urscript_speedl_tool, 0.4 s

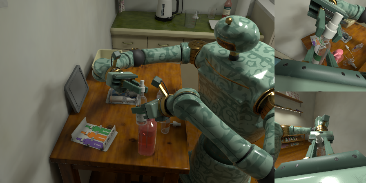R 20 491 657, 70 -8 -71, -68 -38 -63, 25. L 17 559 639, -62 56 54, 74 19 65, 37. Base. Camera 1618, 1 60 80, 100 -1 0

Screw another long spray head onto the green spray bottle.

speedl(in_tool([-0.007, 0.001, 0.001, -0.38, 0.03, 0.13]), a=5) # right
rq_move(207) # right
speedl(in_tool([-0.001, -0.002, 0.000, 0.36, 0.00, -0.13]), a=5) # left
rq_move(181) # left
set_base([0.000, 0.000, 0.000])
